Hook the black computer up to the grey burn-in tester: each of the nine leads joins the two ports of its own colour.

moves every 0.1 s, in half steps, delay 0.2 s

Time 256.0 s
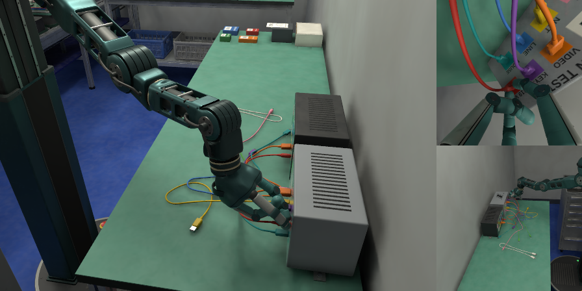C534 R529633379573564476567426504026t500529606i515509653m485509652e452575439

Rt500500501i508505504m492505504
Ri500500504m500500504
Ri493496502m508495502
Ri490494501m510494501
Ri489494499m510494500
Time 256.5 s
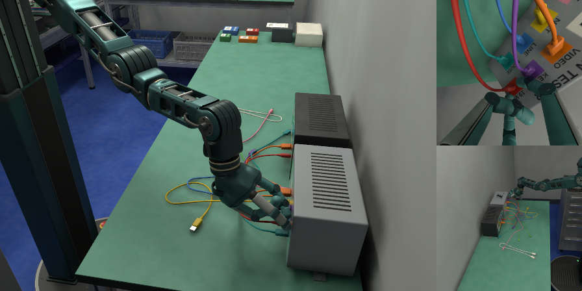C534 R529632379573564476567426504031t500529606i518511655m482511654e452575439

hold
Ri496498498m503498498
R502502501i502501497m497502497
R486496508i510506499m490506499
R471486520i510506499m490506499
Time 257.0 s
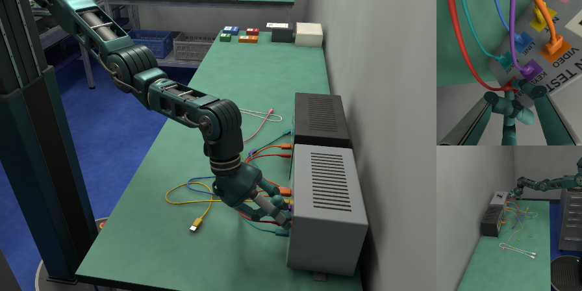C534 R529632379573564476567426505022t500529606i512507655m487507654e452575439

R467480548i507504500m493504500
R474478578503502499500i501500499m499500499
R489488581i498499499m502499499
R502496546
Rm502499500
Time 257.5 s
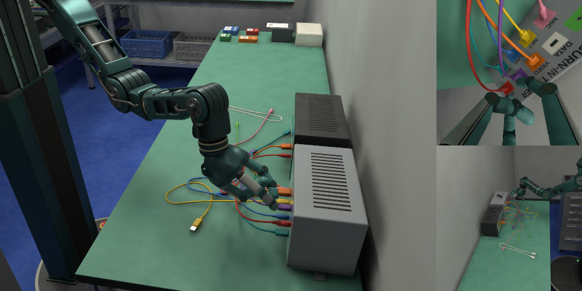C534 R523628393573564476567426503034t500529606i520511653m480512653e445594450

hold
hold
hold
hold
R504488517
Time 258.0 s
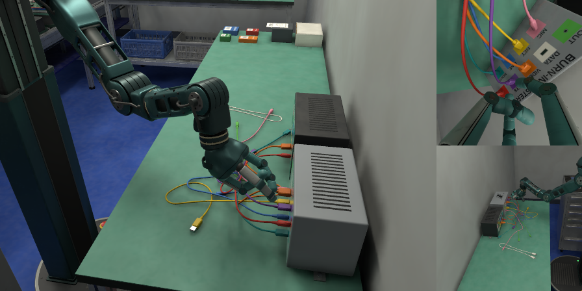C534 R523628394573565476567426503032t500529606i519511653m481511653e445595450

R508480536
R514482561
R517490582503500499500
R522496604503500495500
R525500618502502489500
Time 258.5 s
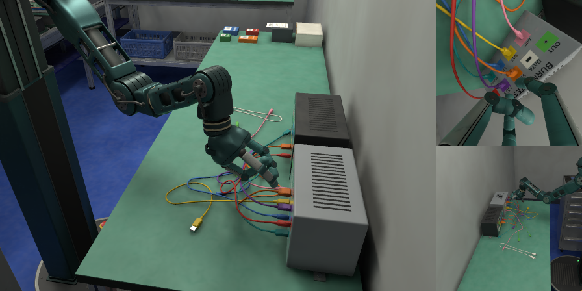C534 R526624407573565477567426502032t500529606i519511653m481511653e446598457

R526502620502502489500
R524502619505500492500
R525504618508498491500
R525508618510498492500
R527514619509500496500
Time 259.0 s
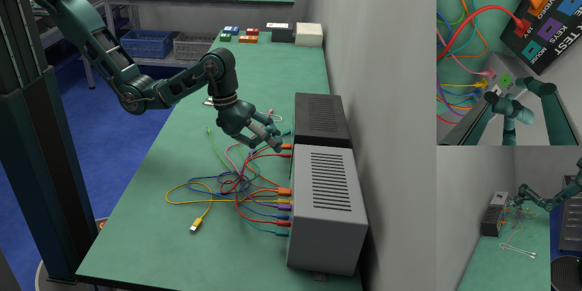C534 R533624440578559478560420499032t500529606i519511653m481511653e445607474

R527518619510500499500
R525526618511498505500
R525534615512498507500
R524544608511500512500
R525556599509500515500
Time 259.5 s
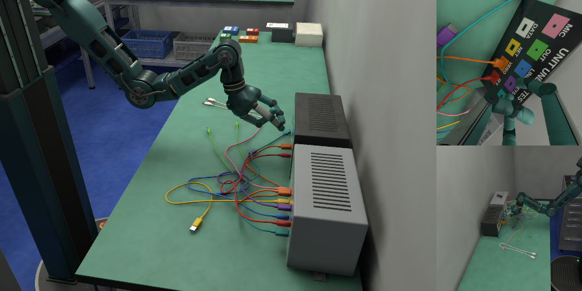C534 R540631473577562484561421491032t500529606i519511653m481511653e447608487

R525558577506498513500
R523558554502498508500
R518548528
R513534513502500501500
R508516503
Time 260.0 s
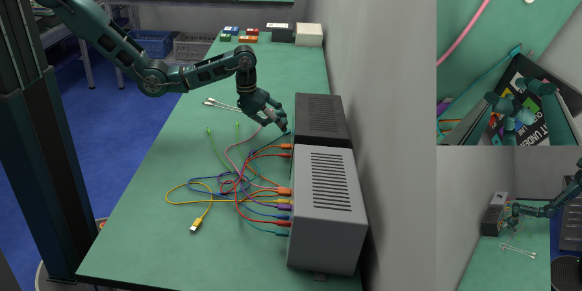C534 R546646491571569487568428488032t500529606i519511653m481511653e452604495

hold
hold
hold
R498518499
R498534499
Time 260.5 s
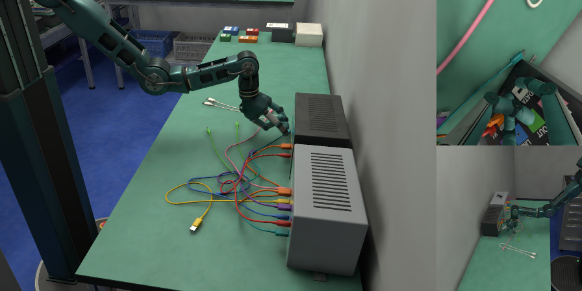C534 R547648492571570487568428488032t500529606i519511653m481511653e453603495

R498536499
R500528500
R500518500
R497510501
R482504503
